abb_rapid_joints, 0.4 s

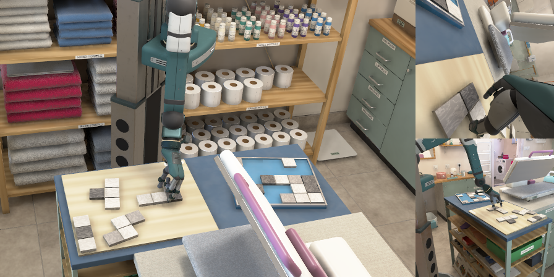R joints 65 55 111 -28 -35, 291 -503 899, -24 -31 -92, 80 -60 0, 37, tips 15 11 124, 15 83 125, 7 43 74. Torso joints 784. Base. Camera 908 -1768 2099, -30 77 -57, 90 42 10
MoveAbsJ [64.5,54.9,110.9,-28.4,-35.5], vmax, fine, tool0;
g_MoveTo 36.9;
Set_thumb [15.0,11.1,124.3];
Set_index [14.9,82.7,125.2];
Set_middle [6.6,43.4,74.0];
Set_torso [783.6];
Set_base [0.0,0.0,0.0];

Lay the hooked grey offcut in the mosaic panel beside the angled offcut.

MoveAbsJ [64.6,57.4,109.6,-29.6,-35.5], vmax, fine, tool0;
g_MoveTo 31.2;
Set_thumb [15.0,17.1,124.3];
Set_index [14.9,76.7,125.2];
Set_middle [6.6,43.4,73.0];
Set_base [0.1,0.0,0.0];
